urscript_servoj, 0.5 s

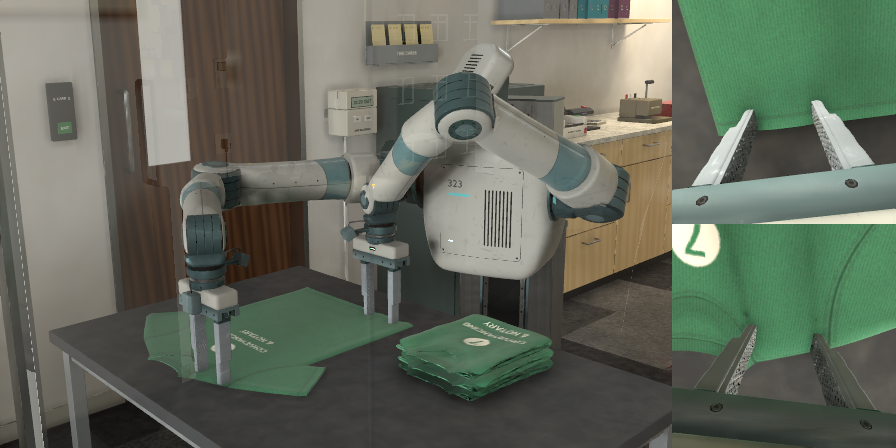R joints 94 42 -97 82 93 -86 -121, 691 -311 15, 0 0 -100, 32 95 0, 64. L joints 123 -20 -110 118 108 -50 108, 279 -170 15, 0 0 -100, -32 -95 0, 64. Torso joints 546. Base. Camera 1732 561 610, -84 -49 -23, -50 87 -2
servoj([1.6327, 0.7285, -1.6905, 1.4371, 1.6232, -1.5023, -2.1137]) # right
rq_move(128) # right
servoj([2.1409, -0.3512, -1.9153, 2.0581, 1.8784, -0.8750, 1.8772]) # left
rq_move(128) # left
set_torso([0.546])
set_base([0.000, 0.000, 0.0000])

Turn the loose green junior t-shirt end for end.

servoj([1.6278, 0.7283, -1.6929, 1.4407, 1.6127, -1.4951, -2.1091]) # right
rq_move(144) # right
servoj([2.1360, -0.3532, -1.9192, 2.0536, 1.8769, -0.8749, 1.8749]) # left
rq_move(144) # left
